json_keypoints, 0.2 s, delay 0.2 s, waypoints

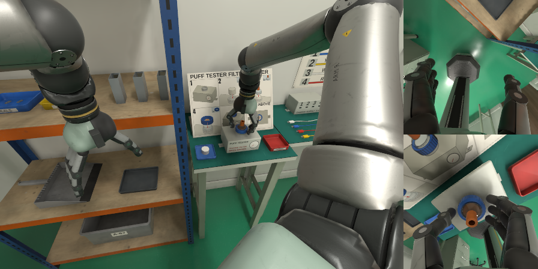R 459 -612 100, 1 -1 -100, -88 -47 0, 62, tips 0 -38 144, 23 37 146, 0 41 146, -23 36 146. L 477 -89 237, 0 0 -100, 0 -100 0, 126, tips 0 76 145, 23 -74 147, 0 -74 147, -23 -74 147. Base. Camera 117 -61 568, 57 -52 -63, -68 -73 0
{"right": {"points": [458.3, -611.5, 220.3, 495.0, -592.8, 100.4, 422.9, -631.5, 100.2], "thumb": [0.0, -38.3, 144.4], "index": [23.0, 37.1, 146.0], "middle": [0.0, 41.3, 146.2], "ring": [-23.0, 35.7, 145.9]}, "left": {"points": [477.3, -89.5, 356.6, 477.0, -162.4, 236.5, 477.1, -16.3, 236.7], "thumb": [0.0, 75.7, 144.9], "index": [23.0, -74.0, 146.6], "middle": [0.0, -74.0, 146.6], "ring": [-23.0, -74.0, 146.6]}, "base": [0.0, 0.0, 0.000]}

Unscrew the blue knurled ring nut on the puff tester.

{"right": {"points": [457.4, -612.3, 220.1, 495.3, -628.3, 100.4, 421.2, -596.9, 99.8], "thumb": [0.0, -39.4, 144.4], "index": [23.0, 37.2, 147.0], "middle": [0.0, 37.8, 146.3], "ring": [-23.0, 36.5, 146.9]}, "left": {"points": [476.9, -89.1, 356.6, 476.7, -162.1, 236.6, 476.8, -16.0, 236.6]}, "base": [-0.2, 0.0, 0.000]}
